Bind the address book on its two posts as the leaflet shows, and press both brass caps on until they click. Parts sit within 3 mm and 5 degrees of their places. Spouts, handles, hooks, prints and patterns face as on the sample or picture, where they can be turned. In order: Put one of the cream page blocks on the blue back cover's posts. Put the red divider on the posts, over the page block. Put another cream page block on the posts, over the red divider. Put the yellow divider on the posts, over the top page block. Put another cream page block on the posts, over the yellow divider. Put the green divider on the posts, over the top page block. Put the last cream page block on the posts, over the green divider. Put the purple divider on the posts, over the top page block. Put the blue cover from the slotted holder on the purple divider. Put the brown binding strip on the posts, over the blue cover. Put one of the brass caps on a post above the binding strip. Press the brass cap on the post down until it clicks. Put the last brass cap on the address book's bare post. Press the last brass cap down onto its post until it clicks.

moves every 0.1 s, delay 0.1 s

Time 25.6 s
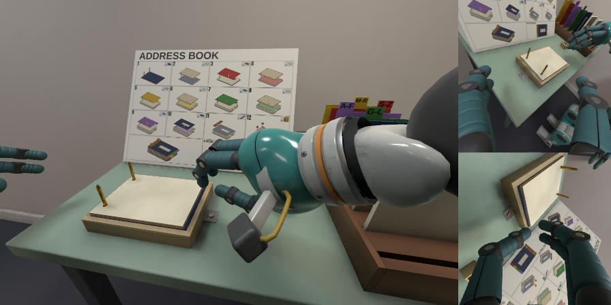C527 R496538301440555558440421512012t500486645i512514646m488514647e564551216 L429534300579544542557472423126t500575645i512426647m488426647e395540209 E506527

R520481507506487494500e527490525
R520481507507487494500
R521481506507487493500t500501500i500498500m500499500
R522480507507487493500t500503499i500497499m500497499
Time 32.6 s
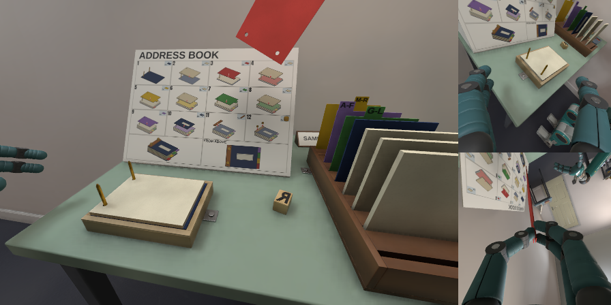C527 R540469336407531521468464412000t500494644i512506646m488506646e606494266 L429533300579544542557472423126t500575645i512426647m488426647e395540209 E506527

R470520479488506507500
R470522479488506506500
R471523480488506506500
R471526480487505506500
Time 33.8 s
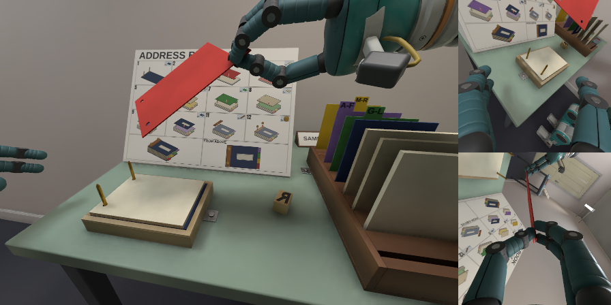C527 R503500309407516533469416455000t500494644i512506646m488506646e601527243 L429533300579544542557472423126t500575645i512426647m488426647e395540209 E506527

R479522482492512510500
R481521484494513509500
R483519487495513508500
R486518489495513508500
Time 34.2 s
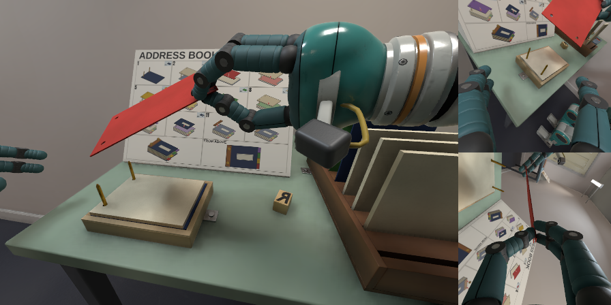C527 R495508302412509546474409468000t500494644i512506646m488506646e591541228 L429533300579544542557472423126t500575645i512426647m488426647e395540209 E506527

R487517490495514508500
R488516490495514507500
R489515490494514506500
R490516491494513506500
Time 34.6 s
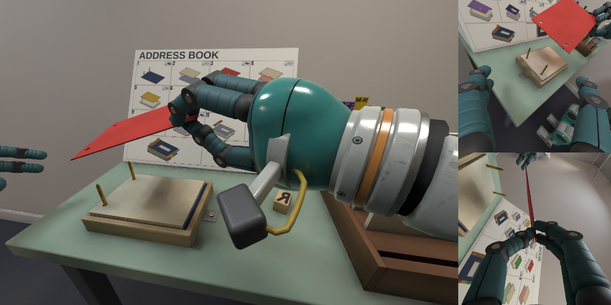C527 R489516298424503565481404482000t500494644i512506646m488506646e572551208 L429533300579544542557472423126t500575645i512426647m488426647e395540209 E506527

R492516492494511506500
R494518494495508504500
R496517496497505502500
R499514498
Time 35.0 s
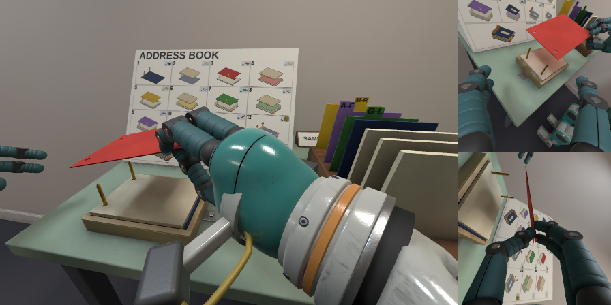C527 R486522295433503575486401492000t500494644i512506646m488506646e556552191 L429533300579544542557472423126t500575645i512426647m488426647e395540209 E506527

R500509500
hold
R500501500
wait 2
R500504499499501501500
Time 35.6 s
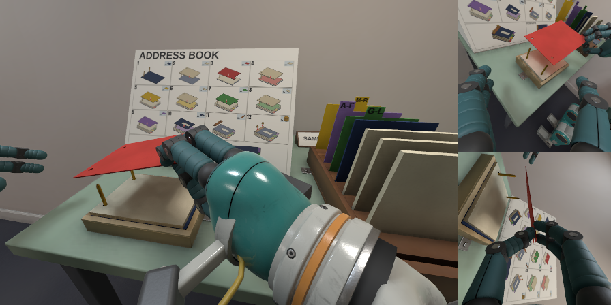C527 R486526295435503576486401493000t500494644i512506646m488506646e556551188 L429533300579544542557472423126t500575645i512426647m488426647e395540209 E506527

R500507499498501502500
R500509499498501502500
R501509499499501501500
R501510499
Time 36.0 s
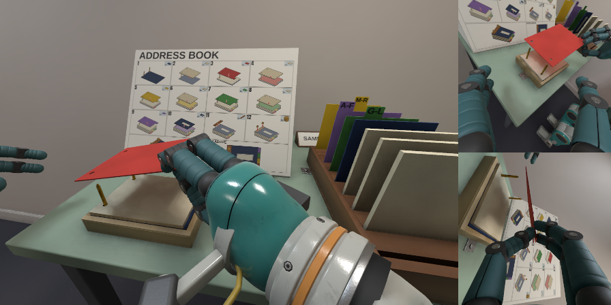C527 R486528295436504576488401495000t500494644i512506646m488506646e555551187 L429533300579544542557472423126t500575645i512426647m488426647e395540209 E506527

R500510499
R500509500
R500509500
R500510500
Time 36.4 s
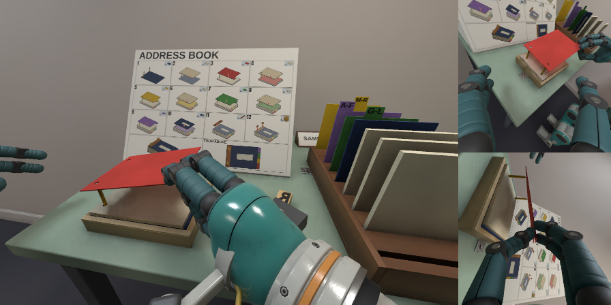C527 R486533294436504577489401495000t500494644i512506646m488506646e557551186 L429533300579544542557472423126t500575645i512426647m488426647e395540209 E506527

R500511500
R500511500
R500512500
R500512500
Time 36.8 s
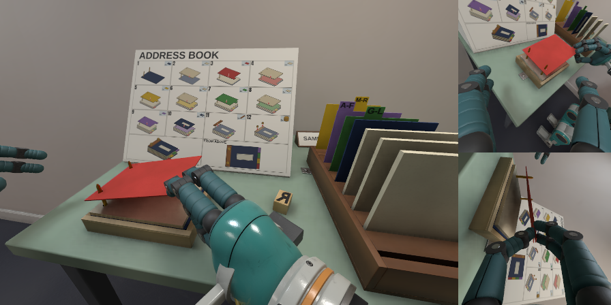C527 R486537294436504577489401495000t500494644i512506646m488506646e560551186 L429533300579544542557472423126t500575645i512426647m488426647e395540209 E506527

R500511500
R500507500
hold
Rt500527482i500475485m500475485
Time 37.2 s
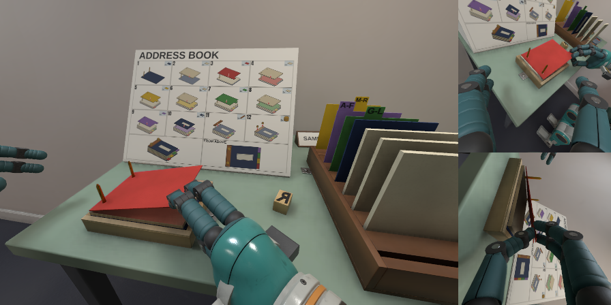C527 R486541294436504577489401495000t500494644i512506646m488506646e562551186 L429533300579544542557472423126t500575645i512426647m488426647e395540209 E506527

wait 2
Re502500501
Re509500506
Re514500509
Re515500510
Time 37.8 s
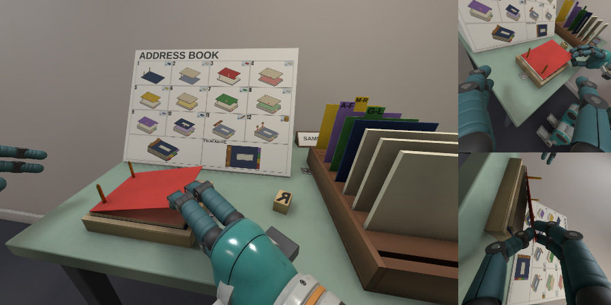C527 R486542294436504577488401495000t500494644i512506646m488506646e564551187 L429533300579544542557472423126t500575645i512426647m488426647e395540209 E506527

Re514500510
R500499500e513499510
R500499500499501499500t500514493i500487494m500487494e509499508
R500499500497501498500t500501500i500499500m500499500e502500505
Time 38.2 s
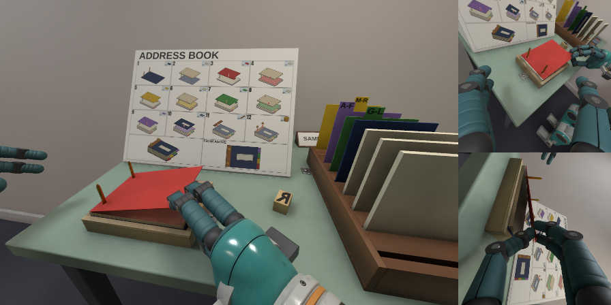C527 R486542294436504577489401495000t500494644i512506646m488506646e570551191 L429534300579544542557472423126t500575645i512426647m488426647e395540209 E506527

R500500500493501495500t500499500i500501500m500501500
R500499501490501492500t500498500i500503500m500503500
R500501501488502489500t500497499i500503499m500503499
R499503500487502488500t500494500i500506500m500506500
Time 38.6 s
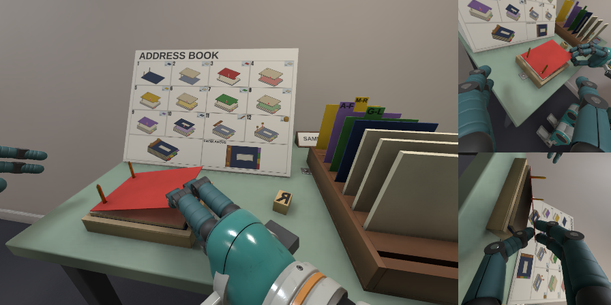C527 R486542294438516577482402505000t500491645i512508647m488508647e569551194 L429534300579544542557472423126t500575645i512426647m488426647e395540209 E506527

R500504500486502488500t500494500
R501505501487502489500
R504504500489502490500i500502500
R507502499490502492500e486500510
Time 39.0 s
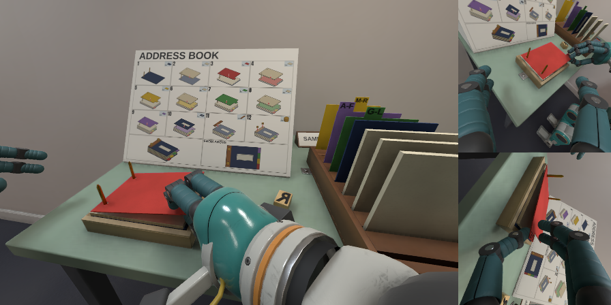C527 R486544294445540573466409524011t500485645i512514647m488514647e562552199 L429534300579544542557472423126t500575645i512426647m488426647e395540209 E506527

R511499499493500493500e494500510
R513496499496497494500e507500513
R517495499499493495500e521499516
R520492499501488497500e534496518
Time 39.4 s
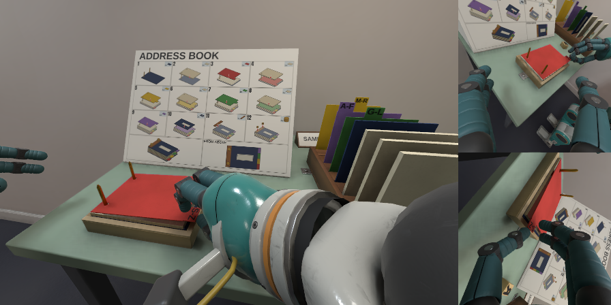C527 R491544294449554568456417533013t500485645i512514646m488514647e560552204 L429534300579544542557472423126t500575645i512426647m488426647e395540209 E506527

R521490498503484497500e543493519
R521487496505482497500
R521488493505482497500
R521489491505482498500
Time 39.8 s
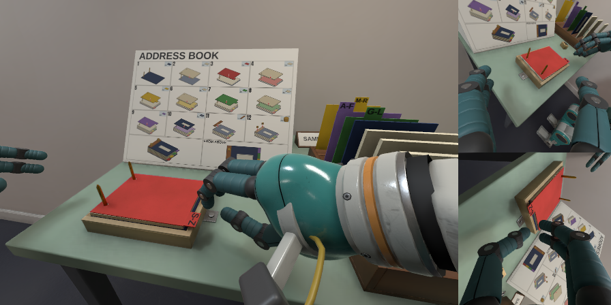C527 R499540292438554558446418519013t500485645i512514646m488514647e577550212 L429534300579544542557472423126t500575645i512426647m488426647e395540209 E506527

R520488490505482498500
R520489489504482498500
R521489488504482498500e539477505
R521489488505482498500
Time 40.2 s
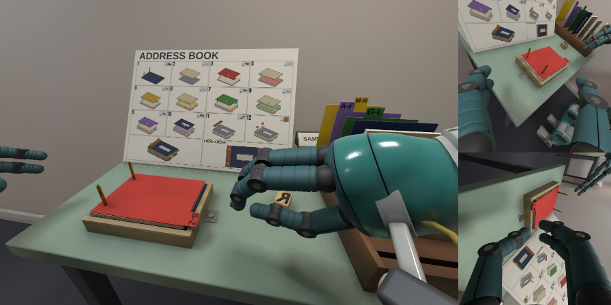C527 R508535287427552544441419497013t500485645i512514646m488514647e597541216 L429534300579544542557472423126t500575645i512426647m488426647e395540209 E506527

R520489488505482498500
R521489490504482497500
R522489490504482497500
R522489490505483497500
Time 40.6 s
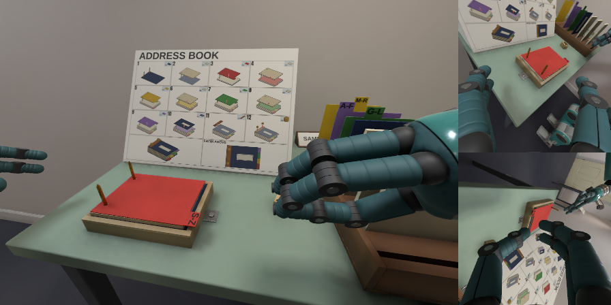C527 R516531282420552529441422478013t500485645i512514646m488514647e612530218 L429534300579544542557472423126t500575645i512426647m488426647e395540209 E506527

R521488490505484496500
R521487490506484495500
R521486490507485494500
R521486490507486494500
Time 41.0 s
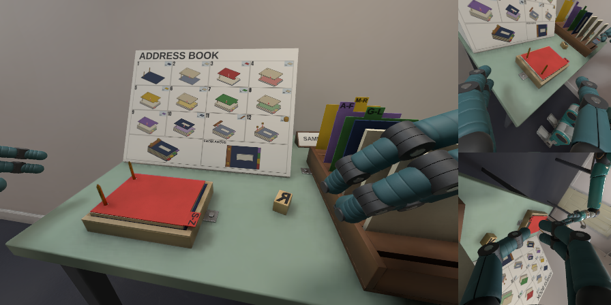C527 R526525277418556511445429455013t500485645i512514646m488514647e621520219 L429534300579544542557472423126t500575645i512426647m488426647e395540209 E506527

R521487491508487494500
R521487493509489493500
R520487495510490492500
R520487497510491492500
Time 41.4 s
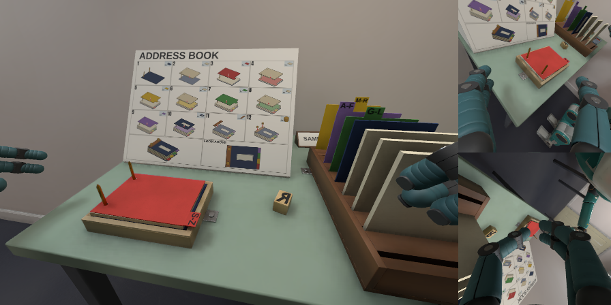C527 R536520273423563504449441437013t500485645i512514646m488514647e626512219 L429534300579544542557472423126t500575645i512426647m488426647e395540209 E506527

R520488500511491493500
R520489502512492493500
R521491504513493492500
R521492505514493492500
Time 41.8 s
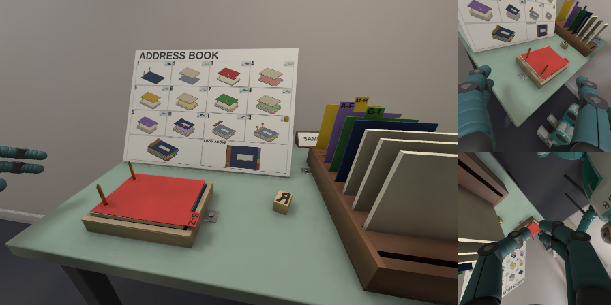C527 R544515273429570505452456424013t500485645i512514646m488514647e630505218 L429534300579544542557472423126t500575645i512426647m488426647e395540209 E506527

R520494507514493493500
R520497509514493493500
R521501511514492493500
R521504512514492493500
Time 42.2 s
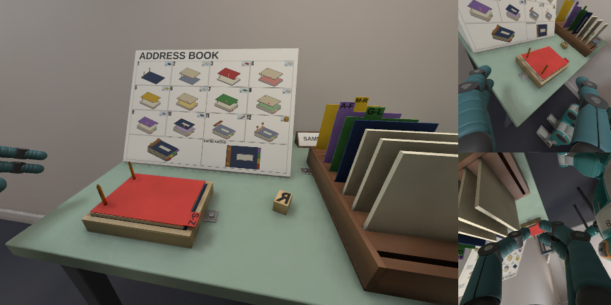C527 R554512276437576514458482411013t500485645i512514646m488514647e632501215 L429534300579544542557472423126t500575645i512426647m488426647e395540209 E506527

R521507513513493493500
R521510513512493493500
R517510512510493494500
R512508509507495495500
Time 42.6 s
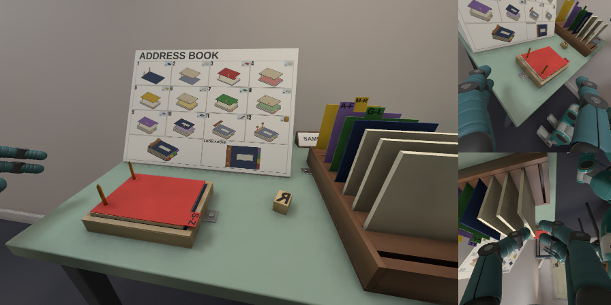C527 R563515282443579523468504405013t500485645i512514646m488514647e632502212 L429534300579544542557472423126t500575645i512426647m488426647e395540209 E506527

R507505505504497497500
hold
hold
hold
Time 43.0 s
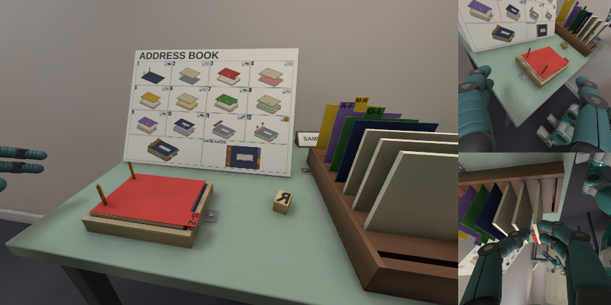C527 R567518284445580525473512404013t500485645i512514646m488514647e632503211 L429534300579544542557472423126t500575645i512426647m488426647e395540209 E506527

R496504500
R493508501500501500500e496508501
R492511501
R492512501
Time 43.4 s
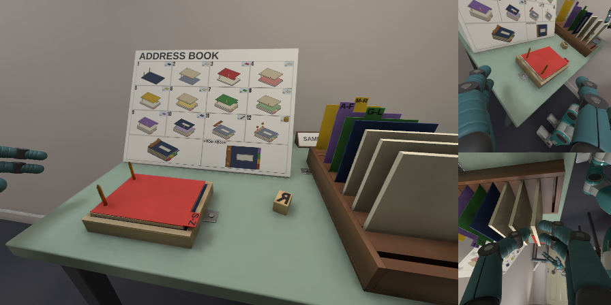C527 R565520284445580526472512405013t500485645i512514646m488514647e631505211 L429534300579544542557472423126t500575645i512426647m488426647e395540209 E506527

R492512501
R494508501
R496504501
hold
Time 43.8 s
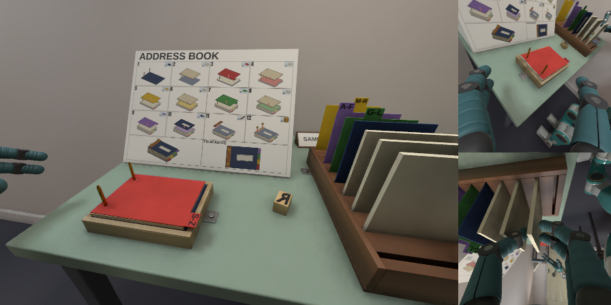C527 R562524285445580526472512405013t500485645i512514646m488514647e630508211 L429534300579544542557472423126t500575645i512426647m488426647e395540209 E506527

hold
Rt500503500i500496500m500496500
Rt500504500i500495500m500495500
Rm500495500
Rt500504500i500495500m500495500
